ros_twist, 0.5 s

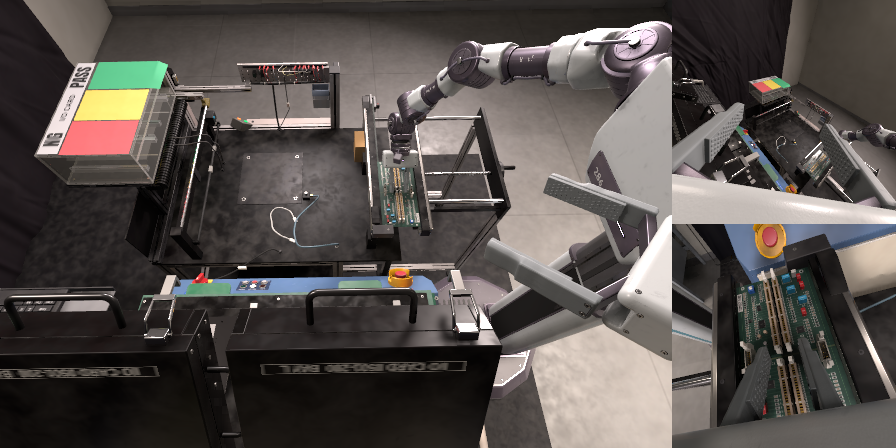R 388 -354 212, 0 67 -74, 100 0 0, 36. L 414 152 952, 67 -68 -29, -73 -68 -10, 104. Camera 604 317 1264, 0 -46 -89, -100 2 -1

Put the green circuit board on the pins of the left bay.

right_twist: {linear: {x: 0.000, y: 0.000, z: -0.003}, angular: {x: 0.00, y: 0.00, z: 0.00}}
right_gripper: {position: 0.036}
left_twist: {linear: {x: 0.000, y: 0.000, z: 0.000}, angular: {x: 0.00, y: 0.00, z: 0.00}}
left_gripper: {position: 0.104}
